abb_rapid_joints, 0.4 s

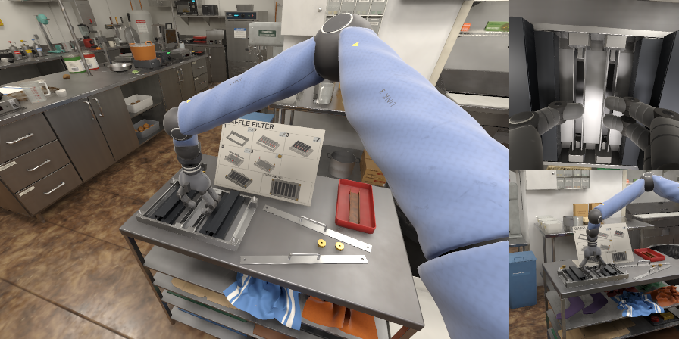R joints 109 6 -121 93 -60 17 -66, 762 97 28, 0 1 -100, -46 -89 0, 30, tips 0 -27 159, 15 25 160, -15 25 160. Torso joints 652. Head -9 35. Camera 144 -16 634, 80 -12 -58, -15 -99 0
MoveAbsJ [109.1,6.4,-120.6,93.3,-60.4,17.3,-66.0], vmax, fine, tool0;
g_MoveTo 29.9;
Set_thumb [0.0,-27.3,158.6];
Set_index [15.2,25.0,160.2];
Set_middle [-15.2,25.1,160.3];
Set_torso [651.8];
Set_head [-8.8,35.4];

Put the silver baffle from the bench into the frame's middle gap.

MoveAbsJ [109.0,6.2,-120.7,93.1,-60.5,17.5,-66.1], vmax, fine, tool0;
g_MoveTo 41.0;
Set_thumb [0.0,-33.0,159.3];
Set_index [15.2,30.1,160.1];
Set_middle [-15.2,30.1,160.2];
